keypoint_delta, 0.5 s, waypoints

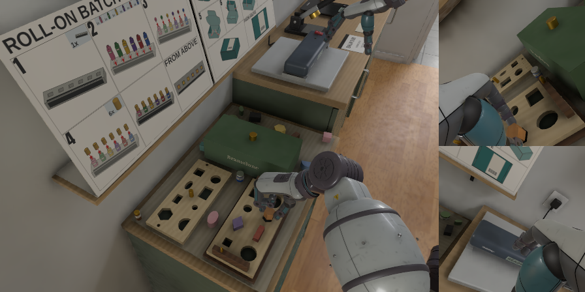R 426 499 989, -3 100 2, -78 -4 63, 119, tips 21 -14 152, 30 130 154, 6 130 155. L 119 714 470, -9 99 -8, 88 5 -48, 11, tips 21 -34 153, 24 -75 155, 9 -56 78. Camera 783, -1 70 71, 100 2 0

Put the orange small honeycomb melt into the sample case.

R499500501503500498503502498t500500500i500500500m500500500 L496507501494499505513500493t501490498i502509498m500500500
